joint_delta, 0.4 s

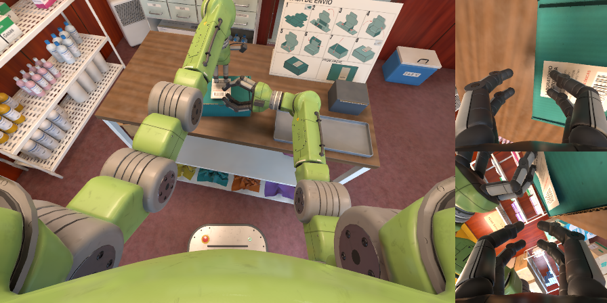R joints 5 -21 85 27 110 -92 144, 572 -1 145, 32 94 -11, -41 3 -91, 20, tips 18 -18 146, 18 18 146, -18 18 146, -18 -18 147. L joints -16 53 27 24 32 -110 51, 729 24 101, 25 0 -97, -97 0 -25, 59, tips 18 38 147, 18 -38 147, -18 -38 146, -18 37 146. Torso joints 629. Base. Head 0 63. Camera 93 -1 636, 46 0 -89, 0 -100 0

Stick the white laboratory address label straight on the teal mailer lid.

R500508495495502496501500t500500500i500500500r500500500 L498484495510485517493508t501508501i500501499m500500500r500510501 T499 B500500500
